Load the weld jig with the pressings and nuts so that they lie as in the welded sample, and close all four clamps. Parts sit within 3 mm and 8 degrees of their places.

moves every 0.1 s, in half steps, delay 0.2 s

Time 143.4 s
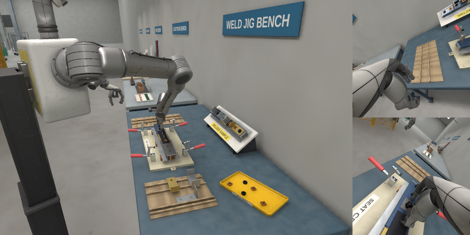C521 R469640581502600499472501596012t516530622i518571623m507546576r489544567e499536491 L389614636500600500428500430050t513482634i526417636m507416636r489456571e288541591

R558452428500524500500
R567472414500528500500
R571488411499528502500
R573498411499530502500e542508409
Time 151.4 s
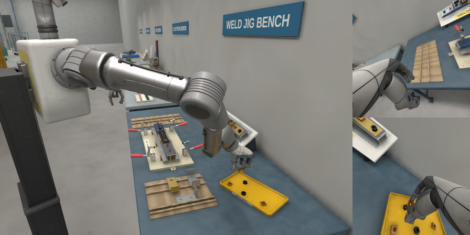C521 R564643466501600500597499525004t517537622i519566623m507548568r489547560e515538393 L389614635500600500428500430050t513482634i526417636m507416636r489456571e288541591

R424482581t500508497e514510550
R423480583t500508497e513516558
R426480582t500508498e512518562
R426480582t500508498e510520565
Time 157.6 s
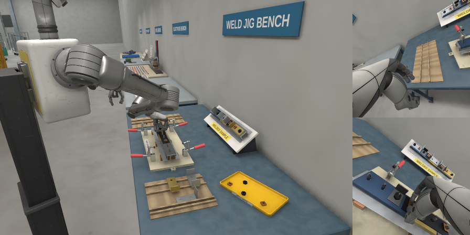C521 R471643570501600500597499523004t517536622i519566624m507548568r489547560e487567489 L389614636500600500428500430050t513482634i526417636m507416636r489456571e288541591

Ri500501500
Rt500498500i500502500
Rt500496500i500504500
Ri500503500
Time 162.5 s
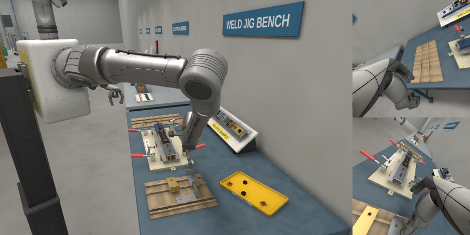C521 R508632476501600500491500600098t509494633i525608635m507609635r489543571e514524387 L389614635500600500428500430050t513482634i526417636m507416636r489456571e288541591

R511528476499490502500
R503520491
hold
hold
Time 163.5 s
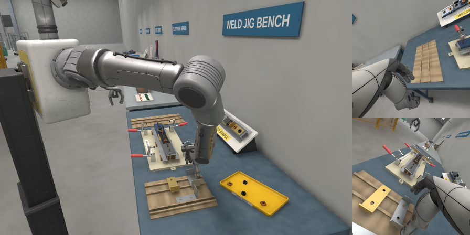C521 R513640465500600500475500597098t509494633i525608635m507609635r489543571e511527382 L389614635500600500428500430050t513482634i526417636m507416636r489456571e288541591

hold
hold
R498500499
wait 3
R498512499
R497528501
R497536501501500498500
R498534499
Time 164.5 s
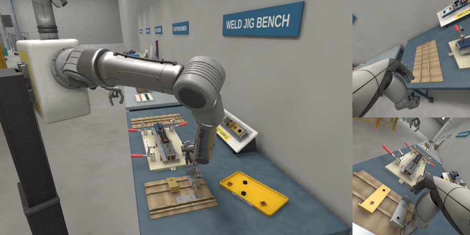C521 R513641465500600500475500597098t509494633i525608635m507609635r489543571e511528383 L389614635500600500428500430050t513482634i526417636m507416636r489456571e288541591

R498526499
R498520499
hold
hold
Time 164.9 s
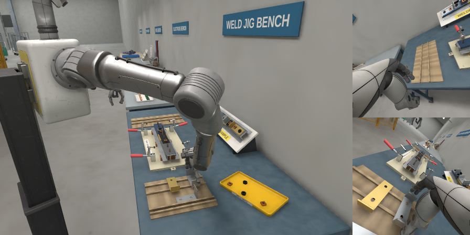C521 R513648465500600500475500597098t509494633i525608635m507609635r489543571e511535384 L389614635500600500428500430050t513482634i526417636m507416636r489456571e288541591

hold
Rt500503500i500497500m500498500
Rt501506500i500494500m500495500
Rt501509500i500491500m500492500
Rt502510500i500490500m500490500
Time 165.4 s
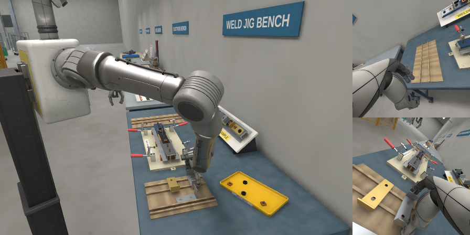C521 R513649465500600500475500597095t510495634i525606635m507608635r489543571e511536384 L389614635500600500428500430050t513482634i526417636m507416636r489456571e288541591

Rt500501500i500494500m500490500
Rt500503500i500499500m501500500
Rt501521501i500491501m500493500r500500499
Rt503541497i499483501m500486499r500500497
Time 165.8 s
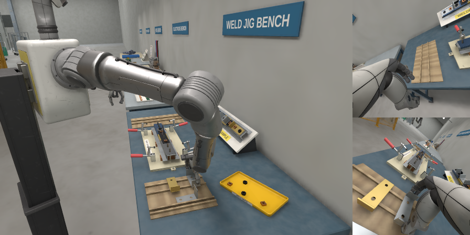C521 R513649465500600500475500597084t510499633i525599635m507599635r489543571e511536384 L389614635500600500428500430050t513482634i526417636m507416636r489456571e288541591

Rt504552492i498475500m499477497
R498490499t504550491i498474499r500500497
R498480499t504549491m499476496r500500497
R498468499t504548491r500500497
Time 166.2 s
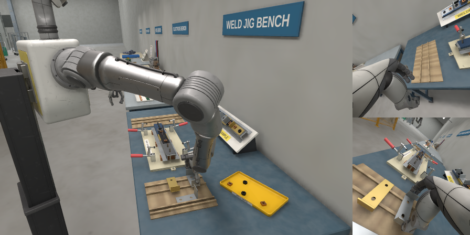C521 R513649465500600500475500597080t511503634i526600636m507600635r489543569e511536384 L389614635500600500428500430050t513482634i526417636m507416636r489456571e288541591

R501460498t504548491r500500497
R499472497t504548491r500501497
Rt504548491r500501497
R498498499t504548491r500501497
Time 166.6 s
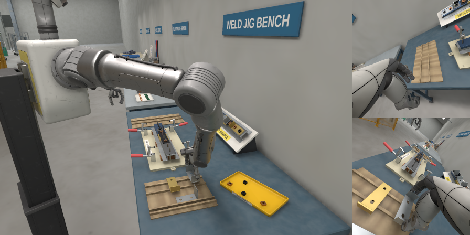C521 R513643465501600500475500597080t511504634i526600635m507600635r489544565e511531383 L389614635500600500428500430050t513482634i526417636m507416636r489456571e288541591

Rt504548491
R498494499t504548491r500501498
R494474506t504547492
R489454519t504547492r500502499
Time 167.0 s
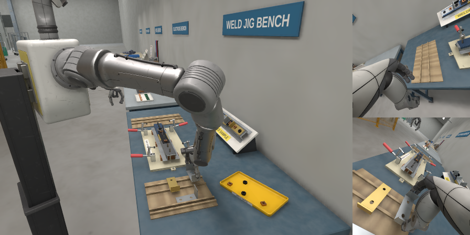C521 R513642465500600500475500597080t511504634i526600635m507600635r489545561e511530383 L389614635500600500428500430050t513482634i526417636m507416636r489456571e288541591

R478448549t504547492m499477497
R466452577t504548492m499476497
R456462597t504548492
R454472603t504548491
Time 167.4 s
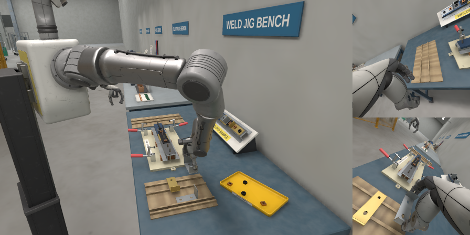C521 R509634473501600500475500597080t511503634i526600635m507600635r489547560e513524386 L389613635500600500428500430050t513482634i526417636m507416636r489456571e288541591

R454480604t504548491
R452484604500500500500t504548491
R452488604t504548492
R452490604500500500500t504547492
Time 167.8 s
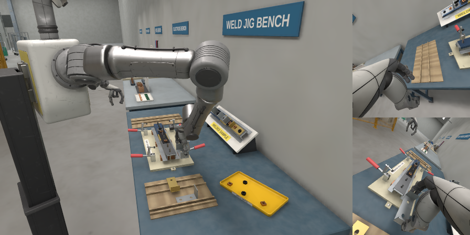C521 R500629495500600500475500597080t511504634i526600635m507600635r489547560e520520405 L389614636500600500428500430050t513482634i526417636m507416636r489456571e288541591

R452492604t503547492m499477497e507500622
R452490604t504548492m499476497
R454490604t504548491
R452492602t504548491
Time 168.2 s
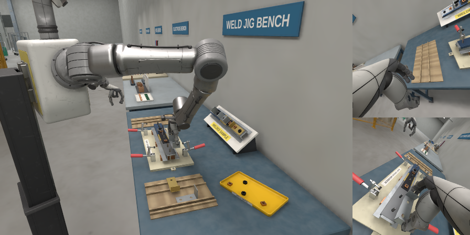C521 R490628517500600499475501597080t511503634i526600635m507600635r489547560e524520430 L389614635500600500428500430050t513482634i526417636m507416636r489456571e288541591

R454490603t504548491
R455490601t504548492
R458494591501502498500t504547492
R464502576t503546492m499477497e467504586
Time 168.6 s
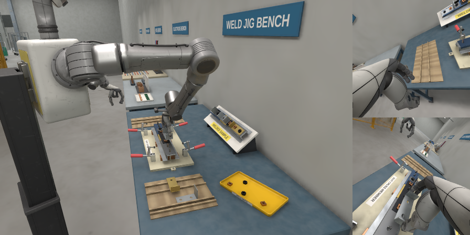C521 R481627540500600499475501597080t511504634i526600635m507600635r489547560e520520454 L389614636500600500428500430050t513482634i526417636m507416636r489456571e288541591

R476510549t504547492e474512559
R487512525502500501500t504548492m499476497
R495508507t504548492
Rt504548492
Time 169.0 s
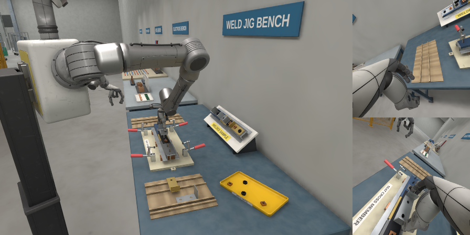C521 R475628554501600498476502597080t511503634i526600635m507600635r489547560e514520472 L389614636500600500428500430050t513482634i526417636m507416636r489456571e288541591

Rt504548491
R499498497t504548491
Rt504548491
Rt504548492
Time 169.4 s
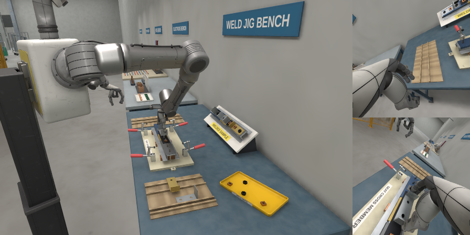C521 R474629555500600499476501597080t511503634i526600635m507600635r489547560e513521473 L389614635500600500428500430050t513482634i526417636m507416636r489456571e288541591

Rt503547492m499477497
Rt503546492
Rt503547492
Rt504548492m499476497
Rt504548492
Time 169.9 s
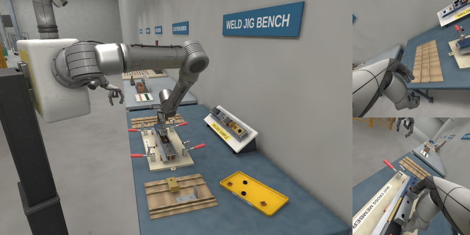C521 R474629555500600499476501597080t511503634i526600635m507600635r489547560e513522473 L389614636500600500428500430050t513482634i526417636m507416636r489456571e288541591

Rt504548492
Rt504548491
R501502496t504548491
R501506496t504548491
R499510496t503548492
R499510496t503547492
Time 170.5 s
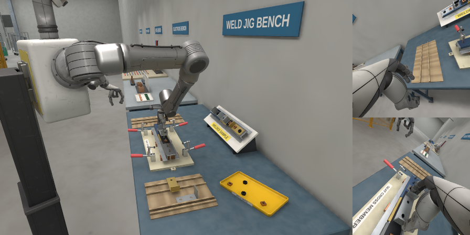C521 R474630555500600499476501597080t511503634i526600635m507600635r489547560e513522472 L389614636500600500428500430050t513482634i526417636m507416636r489456571e288541591

R499510496t503546492m499477497
R501508498t503547492
R501508498t503548492m499476497
R499508497t503548492
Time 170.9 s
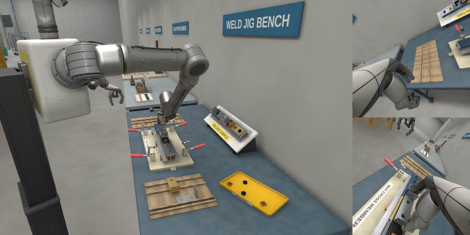C521 R474632555500600499476501597080t511503634i526600635m507600635r489547560e513525472 L389614636500600500428500430050t513482634i526417636m507416636r489456571e288541591

R499510497t503548492
R499508497503500499500t503548492i498473499
Rt503548492
R499498496t503548491
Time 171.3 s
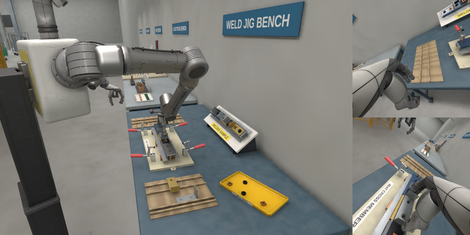C521 R474635555500600499476501597080t511503634i526600635m507600635r489547560e513527472 L389614636500600500428500430050t513482634i526417636m507416636r489456571e288541591

R499498496t503548491
Rt503548492
Rt503547492i498474499
Rt503548492
Rt503548492
R499498496t503548492
Rt503548492i498473499
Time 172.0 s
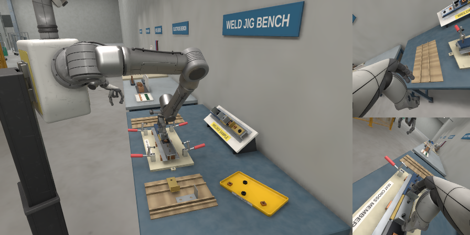C521 R474635555501600500476500597080t511503634i526600635m507600635r489547560e513528471 L389614636500600500428500430050t513482634i526417636m507416636r489456571e288541591

Rt503548492
Rt503548492
Rt502543494i498476499m500478497
Rt501520500i499489501m500490500
Rt500499500i500501500m500500501
Rm500501500
Ri500501500
Rt500501500i500501500m500501499
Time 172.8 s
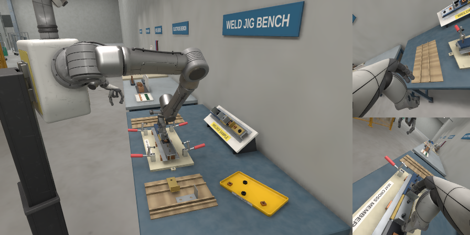C521 R474635555501600500476500597082t511502634i526600636m507601636r489547560e514529471 L389614636500600500428500430050t513482634i526417636m507416636r489456571e288541591

Rt500499500i500502500m500502500
Rt499495500i500505500m500506500r500499502
Rt499493500i500506500m500506500r500498505
Rt499496500i500503500m500503500r500499506
Rr500499506
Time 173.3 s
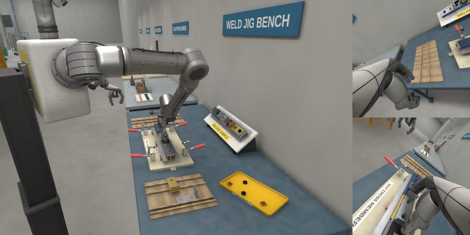C521 R474635555501600500476500597092t510497634i526606635m507606636r489546561e514529471 L389614635500600500428500430050t513482634i526417636m507416636r489456571e288541591

R501482496t500502500i500498500m500498500r500499505
R501462496r500498504
R499446497r500499503
R499444497
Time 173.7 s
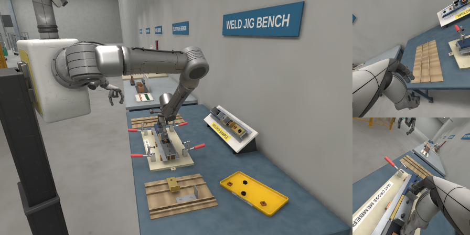C521 R475633555501600500476500597095t510496634i526606635m507607635r489544569e514527471 L389614636500600500428500430050t513482634i526417636m507416636r489456571e288541591

R499458497
hold
R501496496
hold
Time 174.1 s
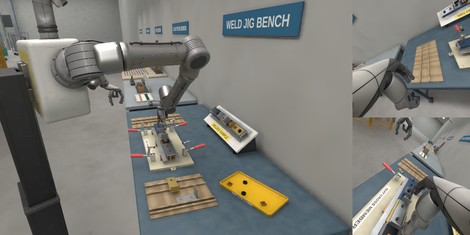C521 R474624555501600500476500597094t510496634i526606635m507606635r489544571e514518471 L389614635500600500428500430050t513482634i526417636m507416636r489456571e288541591

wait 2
R499498497
Rt500499500i498501500m499490499
Rt499497500i495504500m498469489
Rt499495499i492505499m499449467
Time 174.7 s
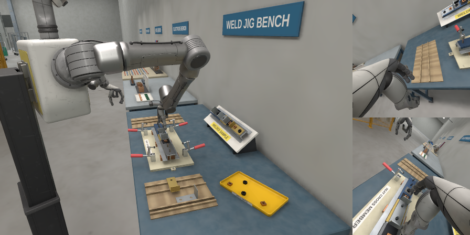C521 R475624555501600500476501597094t510496634i526606635m507606635r489544571e514517471 L389614635500600500428500430050t513482634i526417636m507416636r489456571e288541591

Rt499495499i493504499m500454452
Rm502475462
hold
Rm500498492
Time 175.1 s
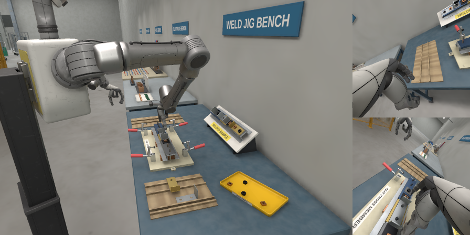C521 R475624555501600500476501597075t509491633i518611635m505554603r489544571e514517471 L389614636500600500428500430050t513482634i526417636m507416636r489456571e288541591

Rm500500495
R501498492500498500500t501506501i500498501
R506500477500492500500t501509501i499494501
R516502457502484501500t502511501i500491501
